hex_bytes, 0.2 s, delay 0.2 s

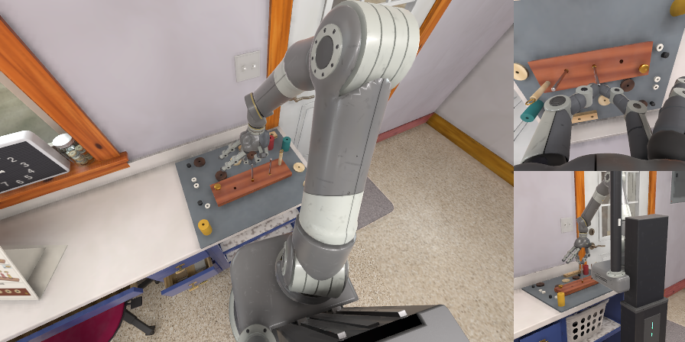R -21 682 522, -10 99 -3, -96 -11 -25, 0, tips 0 -12 176, 30 125 157, 0 8 178, -30 123 158. Base. Head -15 56. Camera 1662, 0 82 57, 100 0 0

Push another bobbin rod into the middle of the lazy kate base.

80E7F0862800800800FFF8007ED80B8007F08078008048038007CC826800800800800800
